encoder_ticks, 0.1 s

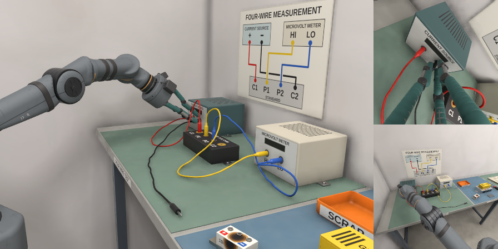R joints -61 65 64 28 -47 53 121, 838 -31 64, 66 -44 -61, 50 -35 79, 16. Torso joints 554. Base. Camera -175 -633 333, 82 51 -24, 53 -85 0
1357,2788,2774,2363,1508,2646,3422,16,554,0,0,2048

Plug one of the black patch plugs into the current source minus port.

1367,2778,2774,2363,1511,2649,3418,26,554,0,0,2048
